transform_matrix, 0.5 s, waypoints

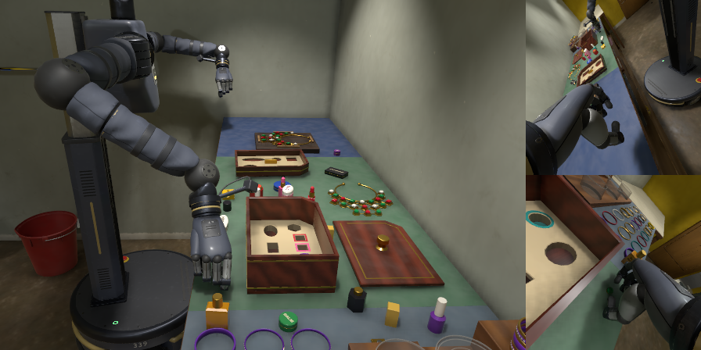R 230 -706 788, 0 -5 -100, 2 -100 5, 16, tips 17 25 106, 17 69 108, 7 44 75, -10 40 66, -22 39 59. L 406 393 938, -1 -5 -100, 10 99 -5, 16, tips 17 -25 106, 17 -69 107, 6 -43 74, -10 -40 66, -22 -39 60. Base. Camera 144 -1320 1290, 24 89 -39, 97 -26 2
right matrix: 1.000 0.023 -0.001 0.230 0.023 -0.998 -0.051 -0.706 -0.002 0.051 -0.999 0.788; gripper: 0.016; thumb: 0.017 0.025 0.106; index: 0.017 0.069 0.108; middle: 0.007 0.044 0.075; ring: -0.010 0.040 0.066; little: -0.022 0.039 0.059
left matrix: -0.995 0.101 -0.007 0.406 0.101 0.994 -0.049 0.393 0.002 -0.049 -0.999 0.938; gripper: 0.016; thumb: 0.017 -0.025 0.106; index: 0.017 -0.069 0.107; middle: 0.006 -0.043 0.074; ring: -0.010 -0.040 0.066; little: -0.022 -0.039 0.060
base: 0.000 0.000 0.000

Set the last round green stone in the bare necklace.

right matrix: 1.000 0.014 -0.001 0.232 0.014 -0.999 -0.051 -0.709 -0.002 0.051 -0.999 0.774; gripper: 0.008; thumb: 0.018 0.029 0.106; index: 0.017 0.061 0.108; ring: -0.010 0.041 0.066; little: -0.021 0.039 0.058
left index: 0.017 -0.068 0.107; little: -0.021 -0.039 0.060
